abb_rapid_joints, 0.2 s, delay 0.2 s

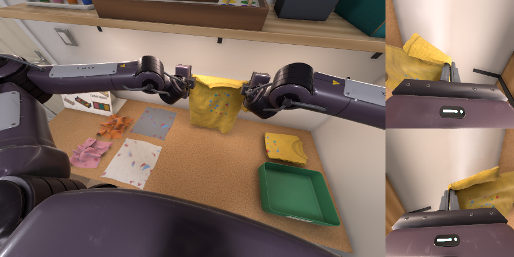R joints 103 38 -98 116 -62 -57 65, 614 -92 400, 93 1 -36, -36 0 -93, 3. L joints 101 54 -100 121 -45 -56 46, 615 164 391, 94 1 -35, 35 0 94, 2. Torso joints 790. Base. Camera 127 19 711, 57 15 -81, 26 -97 0
T_ROB_R: MoveAbsJ [103.2,38.0,-98.3,115.9,-61.7,-57.4,65.3], vmax, fine, tool0;
T_ROB_R: g_MoveTo 2.7;
T_ROB_L: MoveAbsJ [101.2,54.1,-100.4,121.2,-45.0,-56.2,46.1], vmax, fine, tool0;
T_ROB_L: g_MoveTo 2.4;
Set_torso [789.6];
Set_base [0.0,0.0,0.0];

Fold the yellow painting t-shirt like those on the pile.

T_ROB_R: MoveAbsJ [106.3,38.5,-102.0,114.1,-52.1,-59.4,58.2], vmax, fine, tool0;
T_ROB_R: g_MoveTo 2.4;
T_ROB_L: MoveAbsJ [102.8,54.2,-102.4,119.7,-36.2,-58.3,39.2], vmax, fine, tool0;
T_ROB_L: g_MoveTo 1.5;
Set_base [0.0,0.1,0.0];
